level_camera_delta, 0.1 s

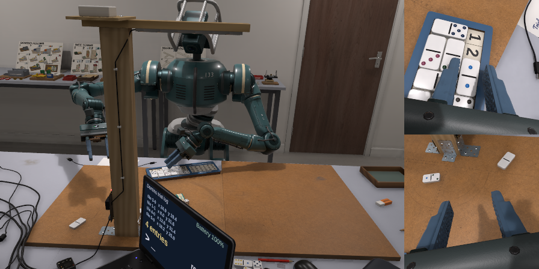R -344 492 1043, 27 65 -71, -93 0 -36, 49. L -121 608 1235, -72 65 -23, -30 0 95, 30. Base. Camera 646, 1 36 93, 100 -3 0

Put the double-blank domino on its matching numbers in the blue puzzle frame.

R496506473503514501497 L511478494500498500500 B500500500
